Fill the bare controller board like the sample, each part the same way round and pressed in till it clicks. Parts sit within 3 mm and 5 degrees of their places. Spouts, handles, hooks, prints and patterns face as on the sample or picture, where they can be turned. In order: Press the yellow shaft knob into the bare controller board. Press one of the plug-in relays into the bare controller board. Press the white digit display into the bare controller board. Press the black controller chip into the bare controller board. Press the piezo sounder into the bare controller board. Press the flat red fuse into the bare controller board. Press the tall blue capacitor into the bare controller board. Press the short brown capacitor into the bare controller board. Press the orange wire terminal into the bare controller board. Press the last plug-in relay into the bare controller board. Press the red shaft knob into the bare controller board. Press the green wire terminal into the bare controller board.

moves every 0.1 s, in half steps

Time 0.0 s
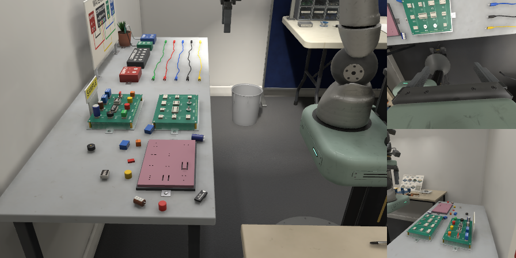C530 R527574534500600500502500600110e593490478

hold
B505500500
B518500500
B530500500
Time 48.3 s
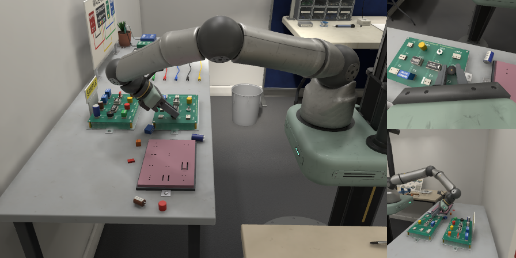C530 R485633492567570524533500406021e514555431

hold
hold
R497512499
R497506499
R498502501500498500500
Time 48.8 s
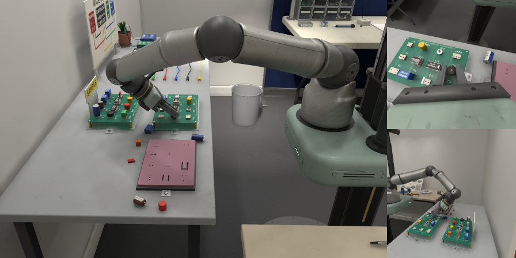C530 R485633492567570524533500406021e514555431

R498500501
R497498499
hold
hold
R500500500
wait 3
R500500500500500500510
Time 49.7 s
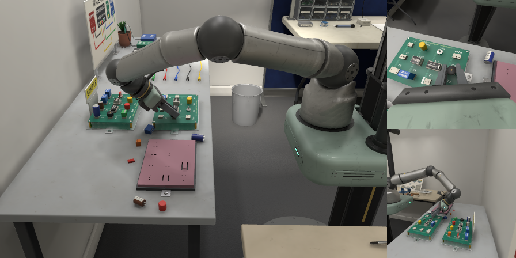C530 R485633492567570525534501406021e514555430

R500500500500500500509
hold
hold
hold
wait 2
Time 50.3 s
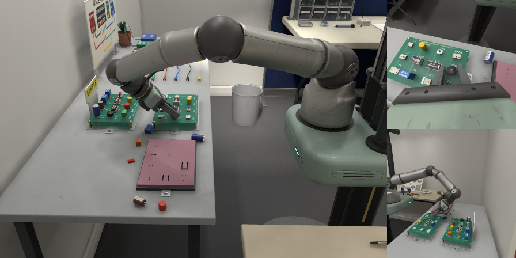C530 R485633492567570525534501406030e514555430

hold
R500484500
R498468496498498501500
R491462484495488504500
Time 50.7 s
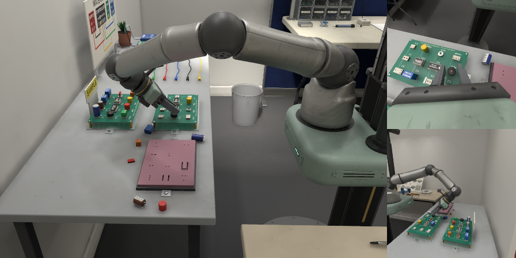C530 R485628491566571525536500407030e515552430

R483464470490476508500
R474476452486462512500
R466490438485450515500
R461500432487444516500
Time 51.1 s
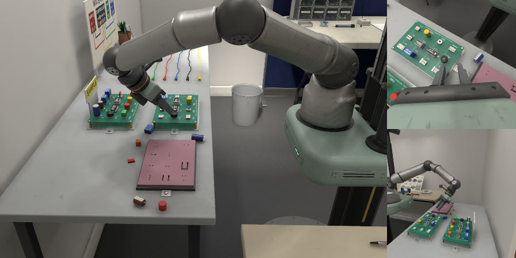C530 R479624480549580536563496423030e523543423

R461506432491442515500
R461510432494440511500
R460512430498438510500
R460516430503438507500
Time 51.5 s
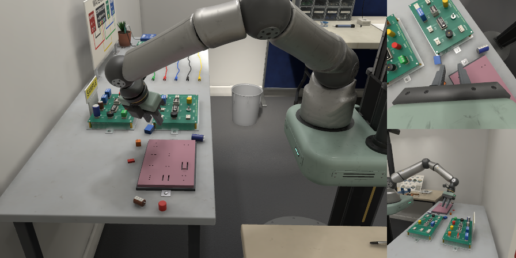C530 R470626465522584549591500459030e534537414

R460520430507438506500
R463524431512440504500
R463524433516442502500
R461528434520444500500
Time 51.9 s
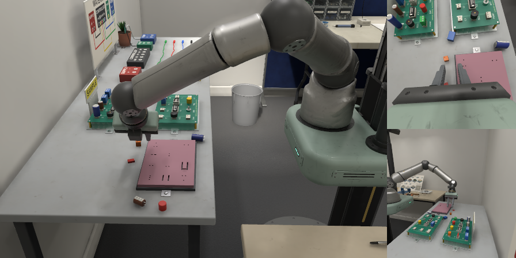C530 R461631449495579562600503504030e542540403

R464532439519448499500
R472532449519460499500
R482524466514474498500
R489514483506486500500
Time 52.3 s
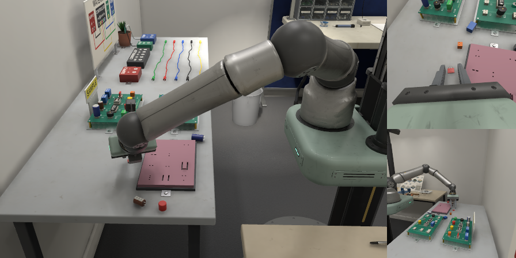C530 R456637440479571567595500531030e546549395

hold
hold
hold
R500508500500498500500
R500516500
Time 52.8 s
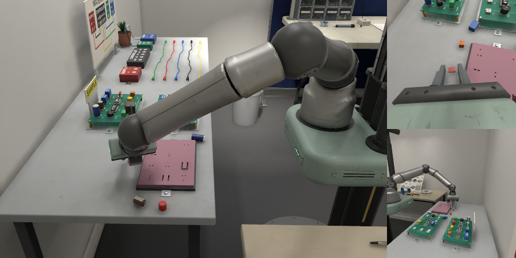C530 R456639440477571567595500532030e546550394

R500518500
R500514500
R500508500
hold
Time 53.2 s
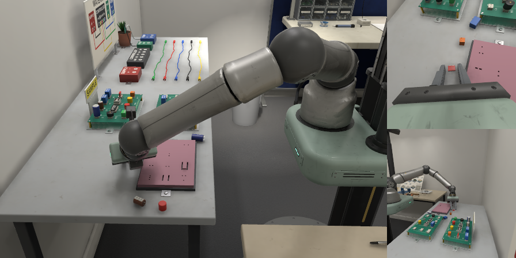C530 R456641440477571567595500532030e546552394

hold
R500500500500500500470
hold
hold
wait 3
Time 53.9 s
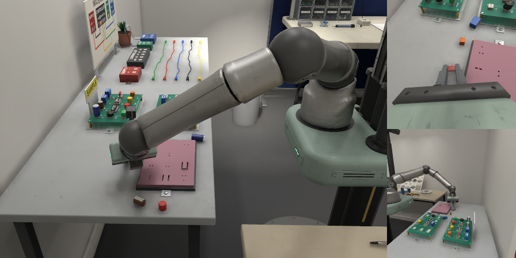C530 R456641440477571567595500532018e546552394

R505488517497496493500
R511474537494492481500
R517464562488488466500
R525462581484484457500
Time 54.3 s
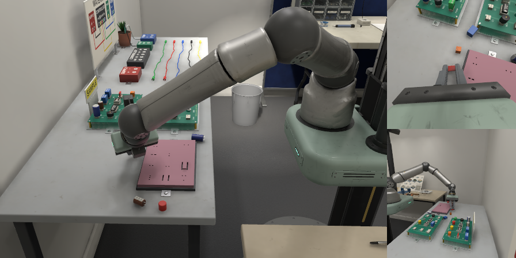C530 R458637447484577562592488538018e542542402

R529462594480480452500
R529468596479476450500
R530474598477476451500
R530476598474476452500
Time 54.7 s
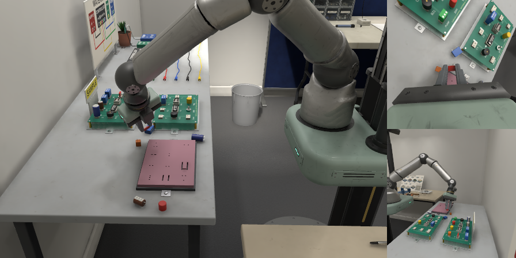C530 R464629468505587549575464556018e534526426

R530480598472474453500
R529482601470472454500
R531486600467472457500e465502599
R531490600465474458500
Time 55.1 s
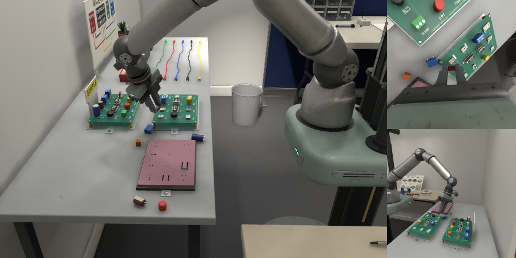C530 R471625490528591531547459578018e527522449

R531494600463474459500
R529496601462474462500
R531502600460474462500
R530508598459474465500
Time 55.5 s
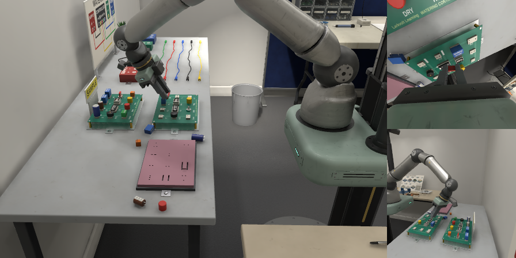C530 R478624512550586513520474595018e519529471

R528516592461478469500
R523522577466482475500
R517526551476488484500
R509524527487494490500
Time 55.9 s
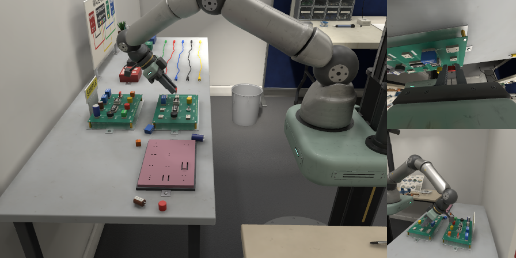C530 R483629529565576500504497600018e514542488

R502514510
R501504502500498500500
hold
R500500500
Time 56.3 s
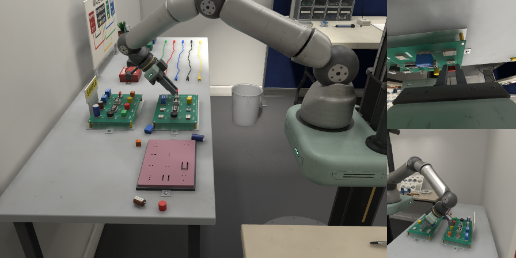C530 R483630530566575499502499600018e513544490

hold
R500504500
R500506500
R499506498
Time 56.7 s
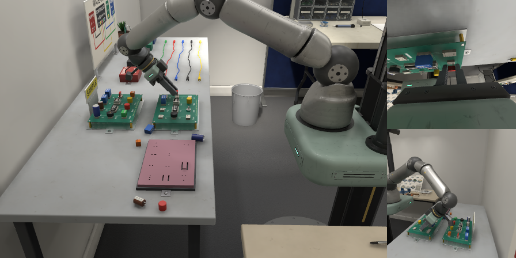C530 R483631530566575499502499600018e513544490

R500506500
R500506500
R500506500
R500506500500500500500
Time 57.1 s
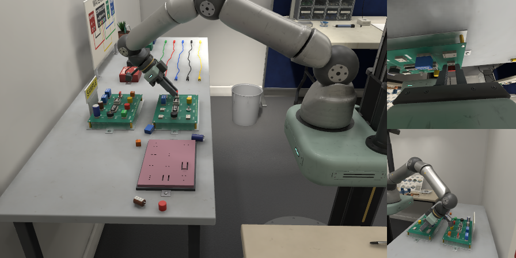C530 R483632530566575499502499600018e513545490

hold
hold
R500512500
R500518500
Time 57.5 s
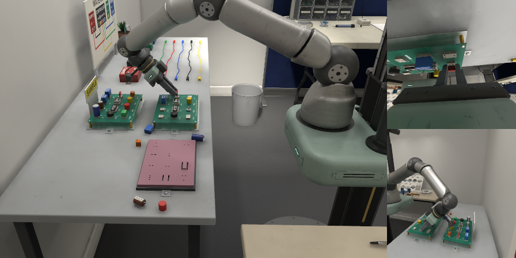C530 R483632530567575499502499600018e513545490

R500522500499500503500
R500526500500500504500
R500524500
hold
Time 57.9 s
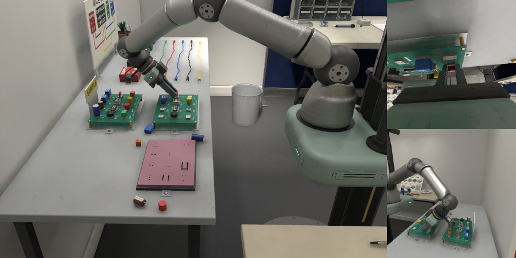C530 R483633530567574499502499600018e512546490

hold
R500516500
R500508500499500503500
R500504500
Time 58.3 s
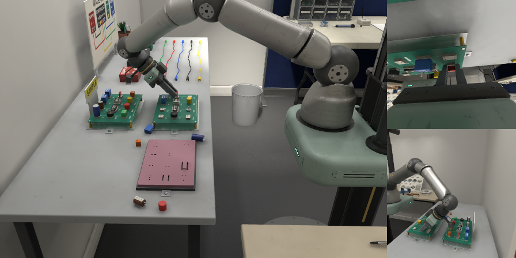C530 R483633530567574499502499600018e512546490

R500500500
hold
hold
R500498500500500500510
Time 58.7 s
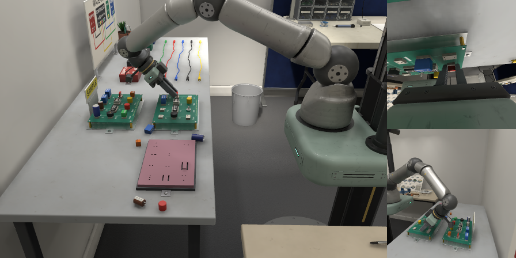C530 R483633530566575499502499600018e513545490

R500498500500500500508
hold
hold
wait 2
R500486496
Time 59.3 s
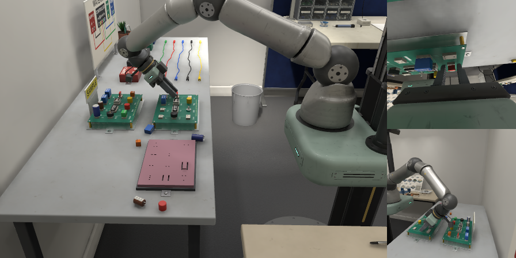C530 R483633530566575499502499600026e513545490

R504472488
R511466465496502502500
R518470440494506500500
R527480415492508501500
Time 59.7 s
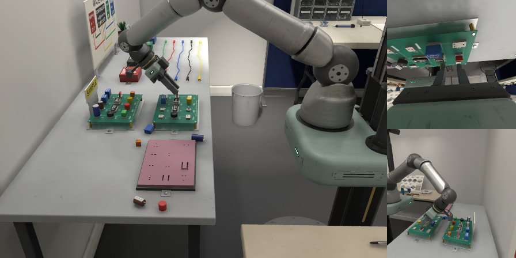C530 R486626523566575496504501600026e516538486

R531492398488508503500
R534500388488508503500
R534508388488510503500
R534512388488510503500
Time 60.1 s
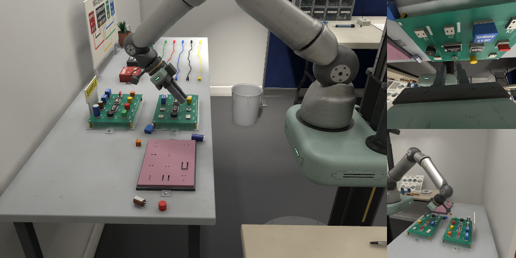C530 R493626499564576486511510599026e521527478

R534516390488510503500e517472463
R531524394488508503500
R529528403490508502500
R524526423492508501500
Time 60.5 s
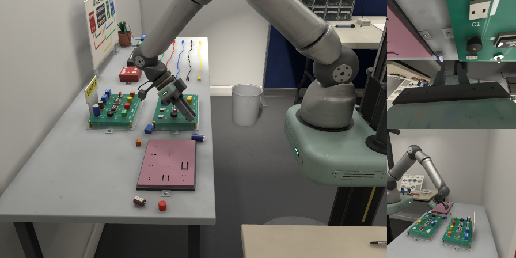C530 R500631476561575476517518597026e525522471

R515522444494504500500
R506514474
hold
hold
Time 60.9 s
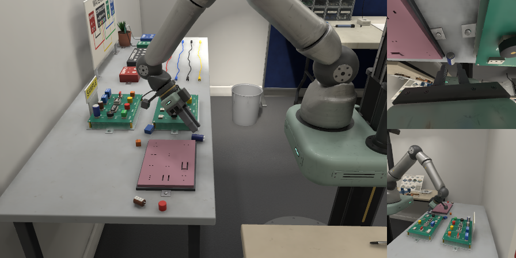C530 R502634468560575473518520596026e524522469

hold
hold
R499514498500502500500
R500528494
R500530494498502501500
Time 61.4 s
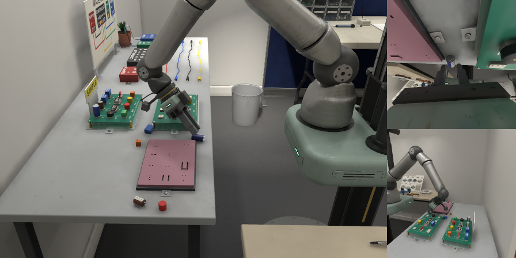C530 R502637468560575472519520596026e523524470

R498522494
R499512498
hold
R500500500
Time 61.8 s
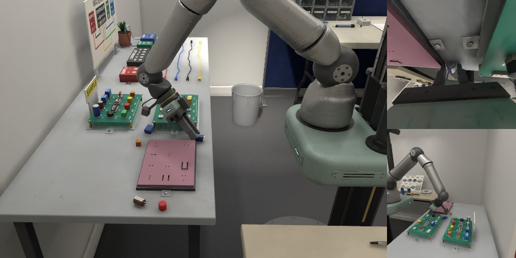C530 R502640467560575471520521596026e522525470

hold
R500500500500500500474
hold
hold
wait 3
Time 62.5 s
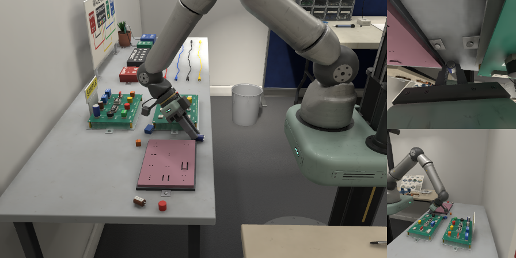C530 R502640467560575471520521596020e522525470

R492490508494496511500
R485476515486492523500
R476468525477486538500
R465466530471480551500
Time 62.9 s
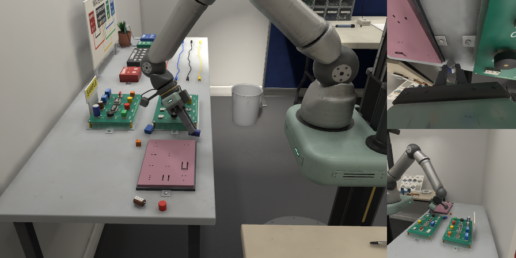C530 R499636470549581467509533594020e527519475

R460468534471478560500
R460470534472476564500
R458474535475474565500
R458476535478474566500
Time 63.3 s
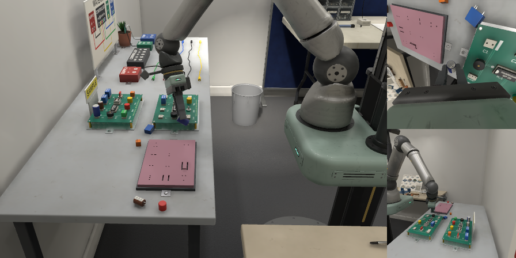C530 R490629478515588454472548583020e539511487

R458480535480474567500
R458482535485474569500
R458484535488476570500
R460486534493478570500e534510570
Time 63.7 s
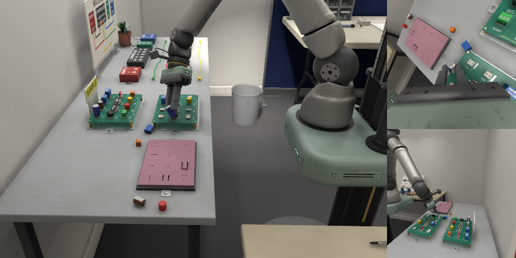C530 R480625485481580444435533569020e548509501

R464496532495480565500e526520572
R468504526498484557500
R475512519499490539500
R489516509500494522500
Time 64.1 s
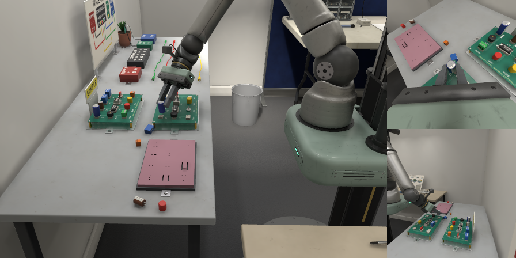C530 R474626491458566438420505560020e552515516

R495512504500498511500
hold
hold
hold
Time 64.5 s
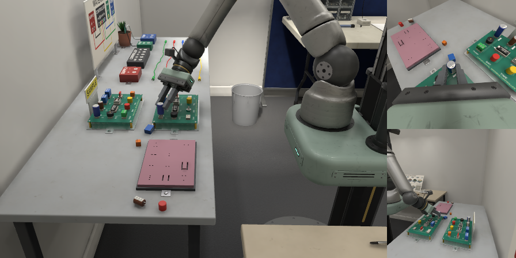C530 R473627492455564438420501559020e552516519

R499504498
R499506498
R499506498
R500506500
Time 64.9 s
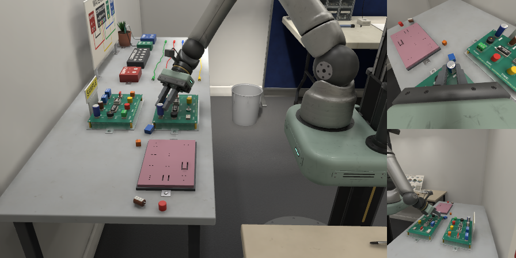C530 R473628492455564438419501559020e552517519

R500508500
R500508500
hold
hold
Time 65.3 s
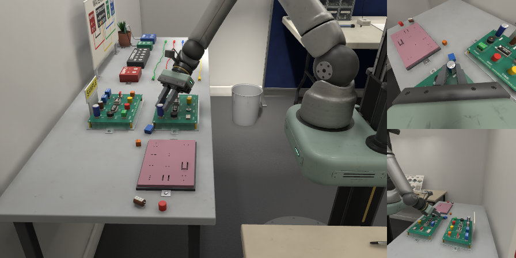C530 R473628492455564437419501559020e552517520

R500514500504502498500
R500520500
R500524500503502497500
R500526500505500496500
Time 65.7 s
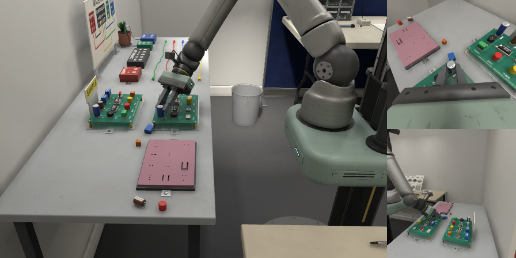C530 R473629491455564438419500559020e551518520

R500524500
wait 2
R500516500504502494500
R500508500503502497500
R500504500
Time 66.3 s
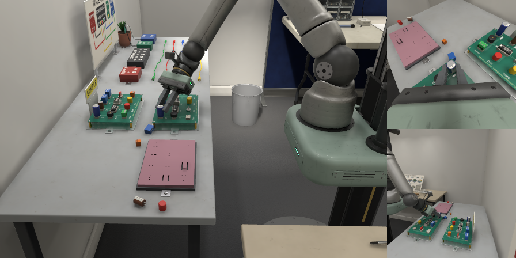C530 R473629491455564438419500559020e552518520

R500500500501502497500
hold
hold
R500498500500500500510
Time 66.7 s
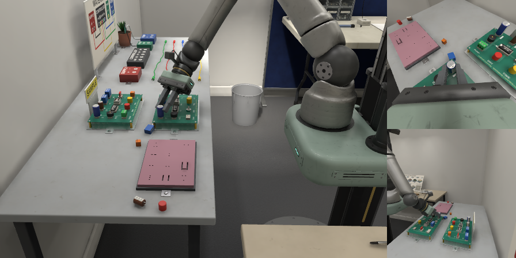C530 R473629491455564438419500559020e552518520

R500498500500500500509
hold
hold
R500502500
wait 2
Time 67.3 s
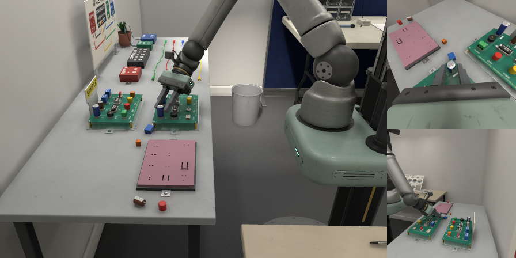C530 R473629491455564438419500559029e552518520

hold
R500484500
R500466500
R500454489507496501500
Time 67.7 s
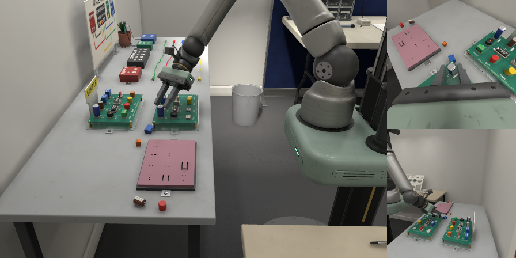C530 R473624491455565439419500559029e553515518

R498454475515490500500
R497466451528482499500
R496484432540474498500
R496496417549468497500
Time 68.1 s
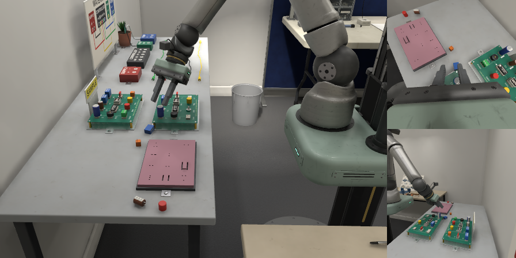C530 R472618479465579450411488544029e554506503

R495502411552464495500
R495504411551460492500
R495506411547458489500
R495508409547458487500
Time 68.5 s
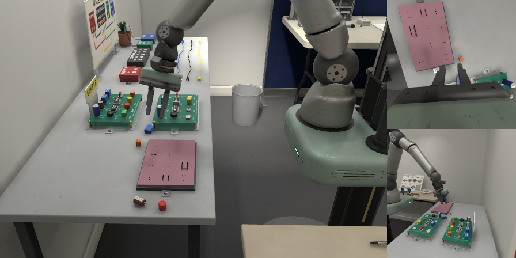C530 R471619460482595474402484509029e549502480

R495510409544456486500
R494514407541454489500
R496516406540454496500
R497516406536454509500
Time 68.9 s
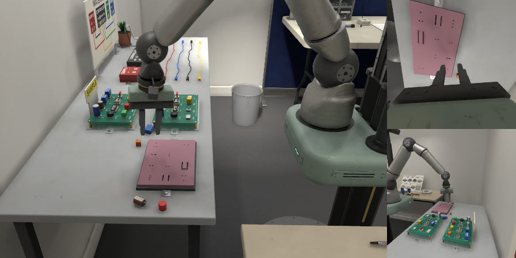C530 R470622439491600501405491471029e543506459

R495518405534454520500
R495520409534456529500e523512393
R496520408535456531500e534516384
R496522408536456530500e538528378
